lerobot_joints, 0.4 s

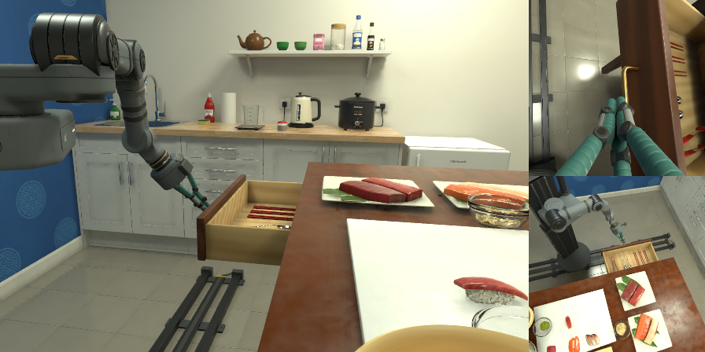R joints 30 -106 82 75 110 -43 57, 481 347 48, 63 8 -77, 74 22 63, 2. Torso joints 851. Base. Camera 251 -766 417, 35 91 -23, 94 -35 1
{"j1.pos": 29.7, "j2.pos": -105.7, "j3.pos": 82.1, "j4.pos": 75.0, "j5.pos": 109.5, "j6.pos": -42.6, "j7.pos": 56.7, "grip.pos": 2, "t1.pos": 850.9, "forward.pos": 0.0, "left.pos": 0.0, "turn_left.pos": 0.0}

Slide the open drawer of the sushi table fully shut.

{"j1.pos": 31.6, "j2.pos": -93.7, "j3.pos": 84.4, "j4.pos": 70.6, "j5.pos": 105.8, "j6.pos": -41.2, "j7.pos": 54.9, "grip.pos": 0, "t1.pos": 850.8, "forward.pos": 0.0, "left.pos": 0.0, "turn_left.pos": 0.0}
